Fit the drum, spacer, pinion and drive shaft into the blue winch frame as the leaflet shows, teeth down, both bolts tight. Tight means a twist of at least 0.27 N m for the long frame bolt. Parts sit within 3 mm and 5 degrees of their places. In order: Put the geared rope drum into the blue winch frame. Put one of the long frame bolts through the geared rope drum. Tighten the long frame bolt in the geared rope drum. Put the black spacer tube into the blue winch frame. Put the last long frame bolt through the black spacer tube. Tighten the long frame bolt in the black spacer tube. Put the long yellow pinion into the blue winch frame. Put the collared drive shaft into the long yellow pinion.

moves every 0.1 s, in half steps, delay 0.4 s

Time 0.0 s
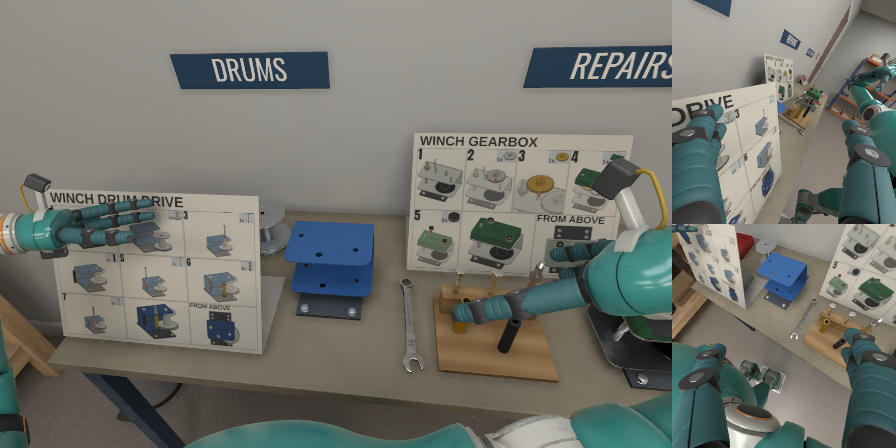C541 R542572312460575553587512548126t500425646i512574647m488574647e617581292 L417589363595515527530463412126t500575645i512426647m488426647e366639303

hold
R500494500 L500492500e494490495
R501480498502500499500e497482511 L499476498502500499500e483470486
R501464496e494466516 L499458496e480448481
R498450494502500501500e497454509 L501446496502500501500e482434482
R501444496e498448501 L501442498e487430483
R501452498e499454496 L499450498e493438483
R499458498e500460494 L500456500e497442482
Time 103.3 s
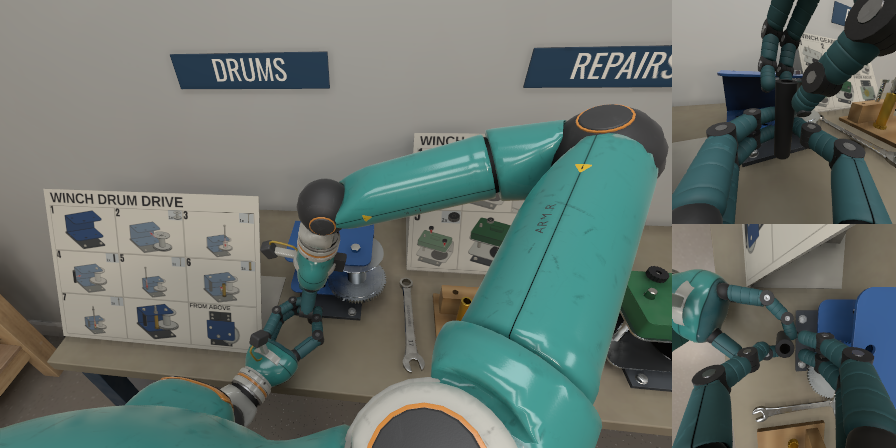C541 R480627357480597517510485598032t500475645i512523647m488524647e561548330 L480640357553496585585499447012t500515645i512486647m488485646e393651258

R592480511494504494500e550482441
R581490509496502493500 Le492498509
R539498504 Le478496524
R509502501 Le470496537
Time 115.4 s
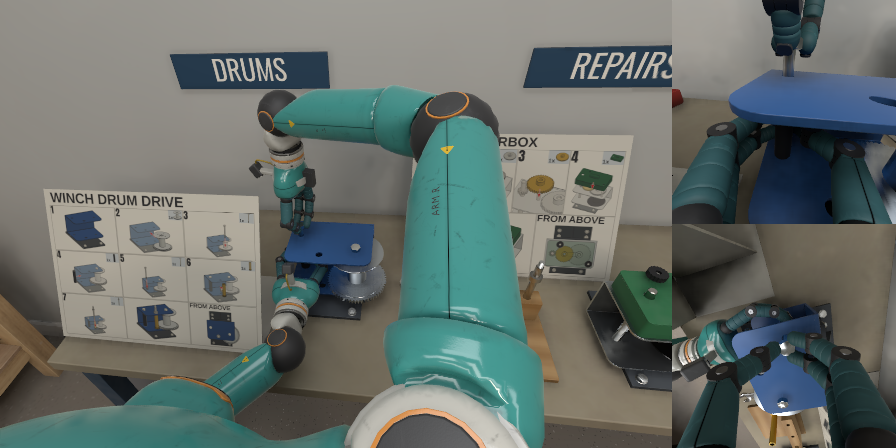C541 R474619395501600500533500594005t500489644i512512646m488510646e529549346 L475641394508505600600498493012t500516645i512487647m488486646e412640290

hold
hold
R498502501500544500500t500514494i500488495m500491497e497490499 Lt500491497i500509497m500507498
R498502501500588500500t500512494i500489495m500492497 Lt500499500i500501500m500501500
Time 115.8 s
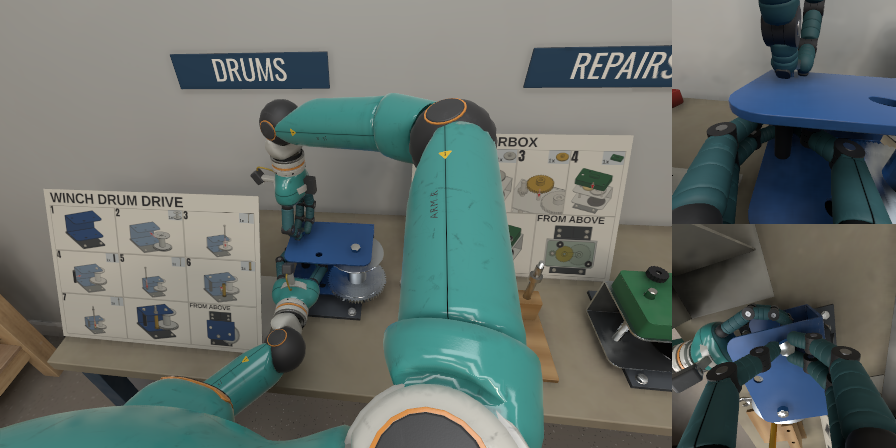C541 R474622395500600500533500594005t500489644i512511646m488510646e529551346 L475641394508505600600498493012t500516645i512487647m488486646e412640290

R498502501500604500500t500511495i500490496m500493498 Lt500501500i500498500m500499500
R498502501500606500500m500494498 Lt500502500i500497500m500497500
R498504501500606500500t500510496i500490496e491486499 Lt500503499i500497499m500496499
R500504500499604498500i500491497m500494498 L501500497t500508499i500491499m500492499
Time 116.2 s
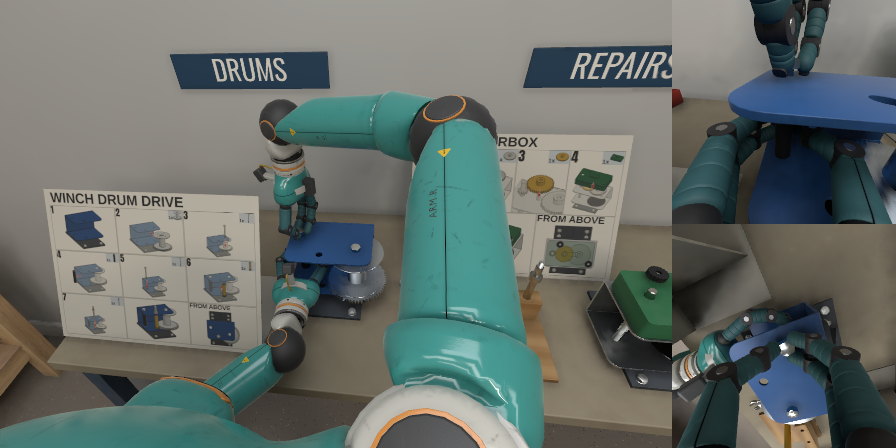C541 R474622395500600500553500585005t500488645i512511646m488510646e529550346 L475641394508505600600498493013t500516646i512486647m488485646e412640290

R500502500499604498500t500509496 L503500478t500510500i500489500m500490500
R500504500499606498500m500495498 L505500458t500507500i500491500
R500504500500606500500 L509498444
R499504498500604500500 L509498438
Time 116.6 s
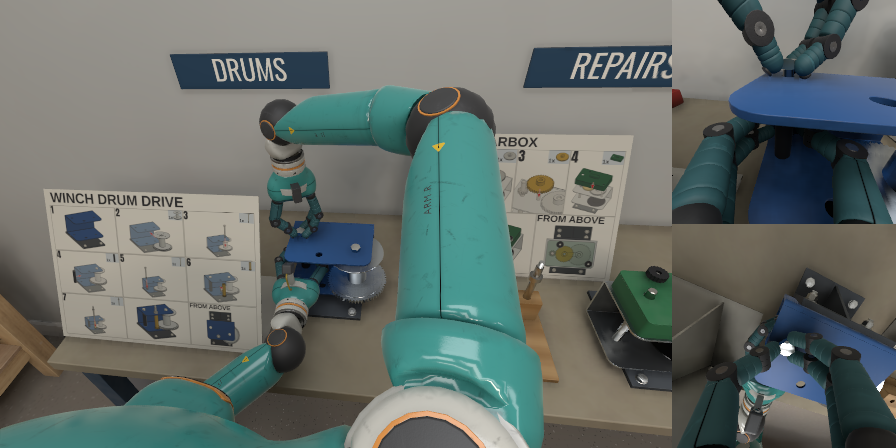C541 R474622395500600500597500523006t500488645i512512646m488511646e528548346 L475641394508505600600498493020t500519645i512483647m488482646e412640290

R501504497499606498500e491484499 L508498434
R501504497499606498500 L508498434500502500500e489516460
R499504498499604498500 L505498433498508501500e479516461
R499504498500604500500 L503498434498514501500e466516461
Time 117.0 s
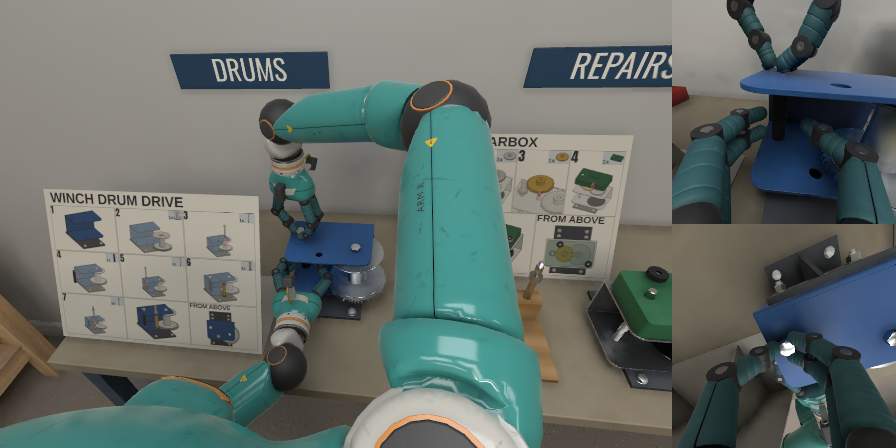C541 R474622396500600501585501448006t500488645i512512646m488510646e526546346 L476641385508506600600498493037t500528645i512473647m488473646e411643284

R499504498500606500500 L498502437498524501500e444518466
R499504498498606501500 L494500443498532501500e425514477
R499504498497606499500 L491500446502536499500
R499504496499604498500t500509497i500492497m500496499 L491502448504536499500
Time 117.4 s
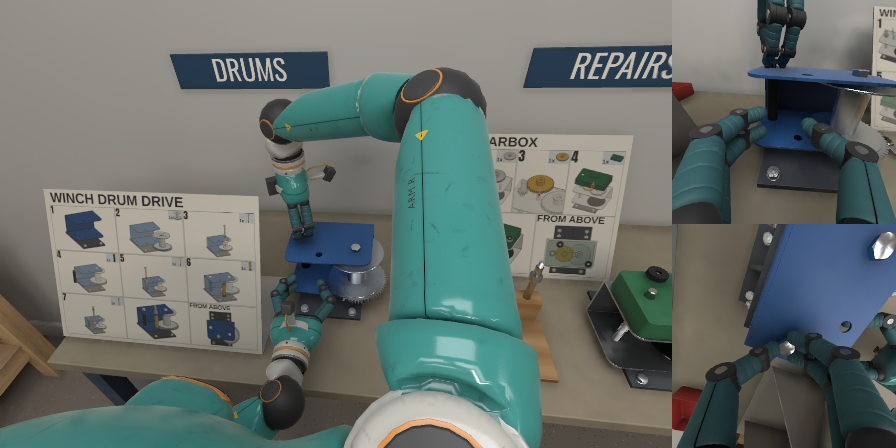C541 R474622396500600501523501403006t500488644i512512646m488510646e524542345 L478641370512507599599498488037t500528645i512473647m488473646e409646275

R499504496500604500500 L492504452508534497500e426500480
R499504496500606500500 L492502458509530497500e444500470
R499504498498606501500 L494500470508522497500e465500470
R499504498498606501500 L496500482506514498500e482500477
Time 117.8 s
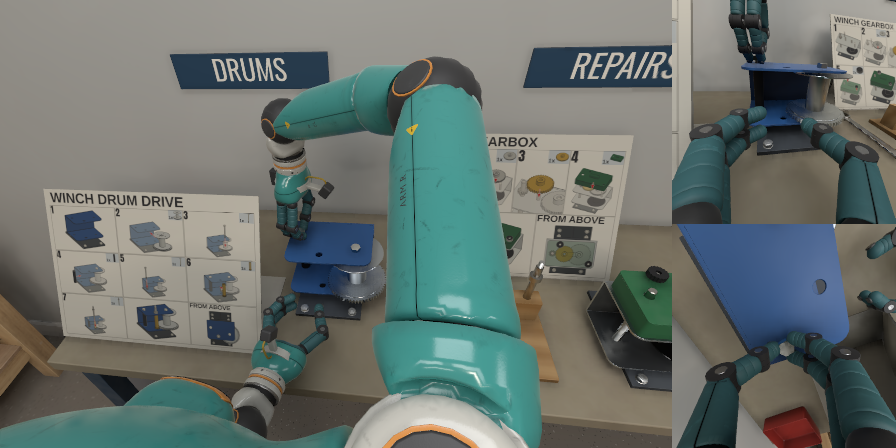C541 R475622396500600500448500415006t500488644i512512646m488510646e522540345 L477641357534506594594499466037t500528645i512473647m488473646e394650269

R499504498499606498500 L499500492e493500485
R499504498499598498500
R499504498500562500500 L498500501
R500504500500524500500
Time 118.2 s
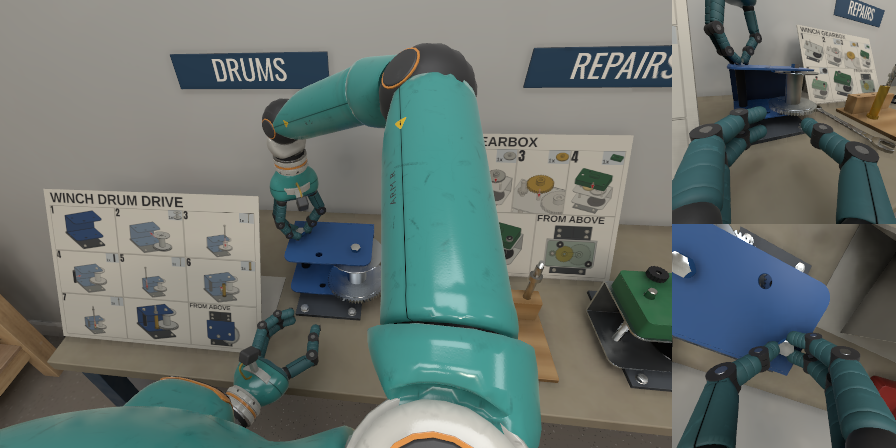C541 R475622396499600501403500476006t500487645i512511646m488510646e520536344 L476641349552501585585500448037t500528645i512473647m488473646e381650263

hold
hold
L501500502
hold
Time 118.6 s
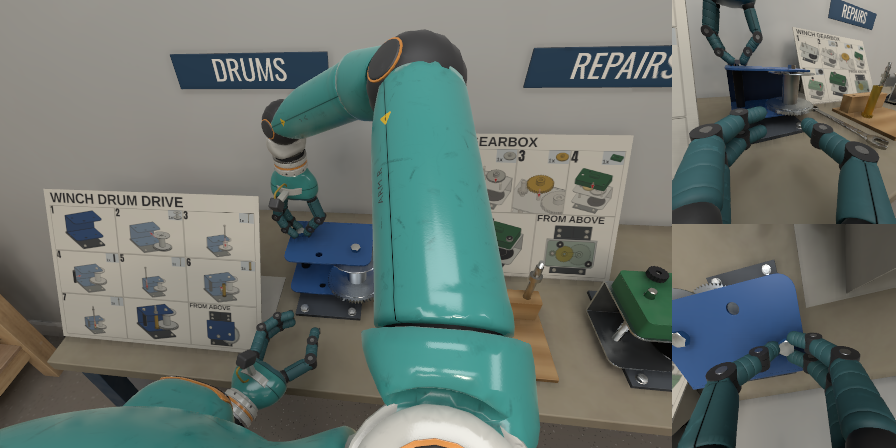C541 R475622396500600501405500532006t500488645i512511646m488510646e517533343 L476641348553500585585500447037t500528645i512473647m488473646e381650261

L501500502
L501500504
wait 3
R498506501t500505498i500496498m500498499
Rt500500499i500499500m500499500
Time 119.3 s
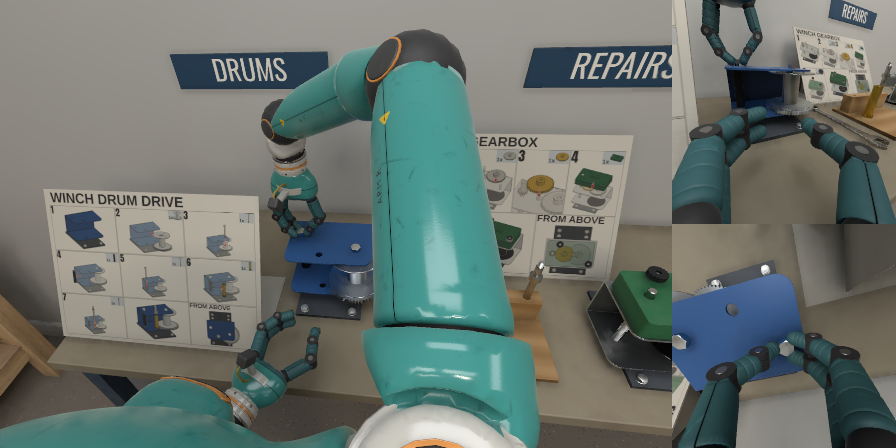C541 R475622396500600501406500533006t500488645i512511646m488510646e517533343 L476641348553500585585500447037t500528645i512473647m488473646e381650261

Rt500498500i500502500m500502500
Rt500497500i500503500m500503500
Rt500497500i500505500m500505500
Rt500494501i500507501m500508501
R500504500t500493501i500507501m500509501
Rt500493501i500507501m500509501
R500504500498476501500t500494501i500507501m500508501
R500504500498432501500t500495501
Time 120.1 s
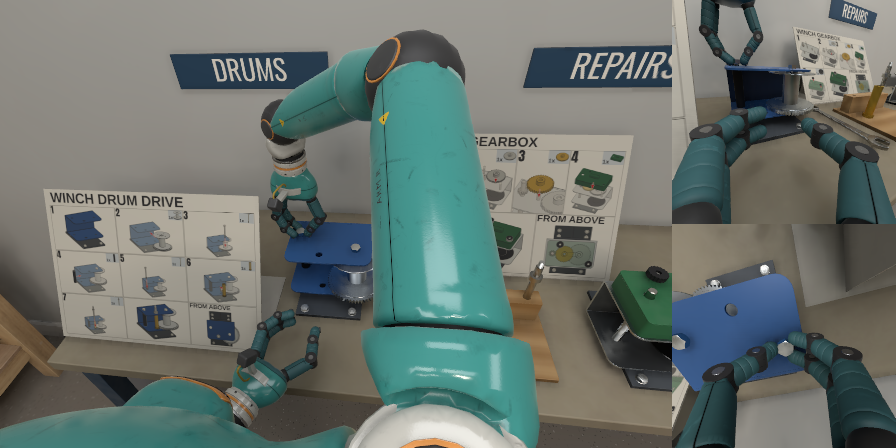C541 R475622396500600501406500533010t500485644i512513645m488512645e517533343 L476641348553500585585500447037t500528645i512473647m488473646e381650262

R500504500501402502500t500501500i500500501m500501500
R500504500501392502500t500507498i500495499m500495499
R500504500498392501500t500511497i500491498m500491498e510516505
R501504502500392500500t500510497i500492498
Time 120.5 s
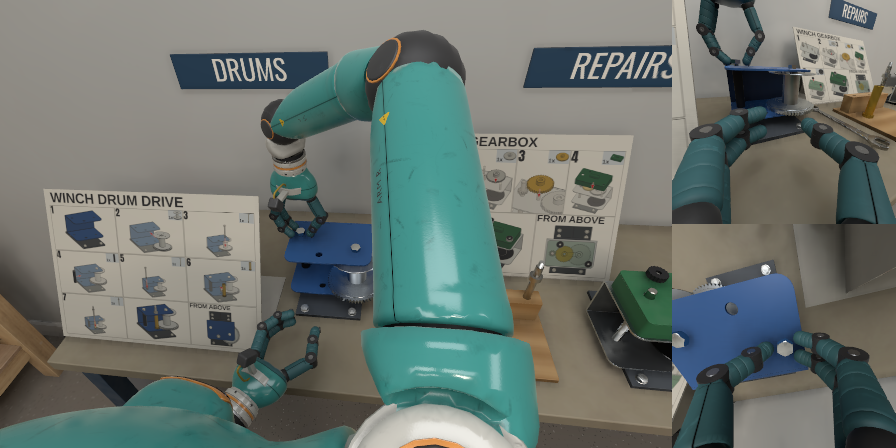C541 R475622396500600500404500526023t500479645i512519646m488519646e517533343 L476641348553500585585500447037t500528645i512473647m488473646e381650262

R498502501500392500500i500494499m500494499
R497500499500390500500t500502500i500498500m500498500
R496500499501392502500t500496502i500504502m500504502
R497500499501392502500t500496502
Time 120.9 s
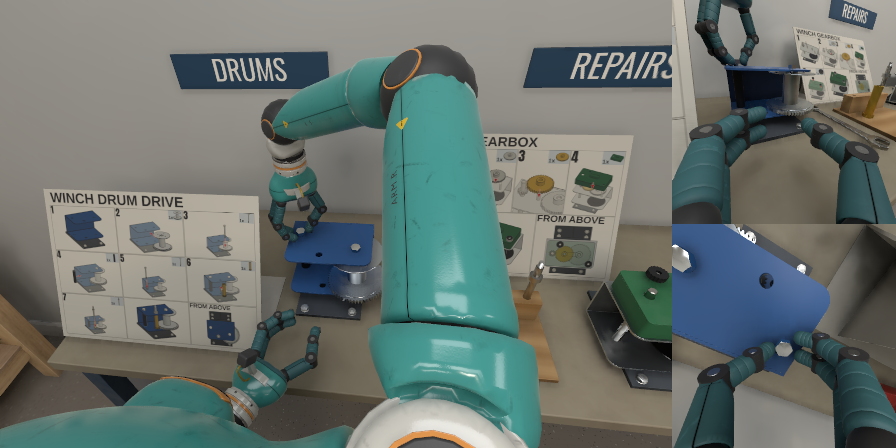C541 R475622396500600500412500453017t500483644i512517645m488517645e520537344 L476641349553500585585500447037t500528645i512473647m488473646e381650262

R497502499500392500500
R497502499498392501500
R499502498498394501500t500498500i500502500m500502500e505512503
R502502499500394500500
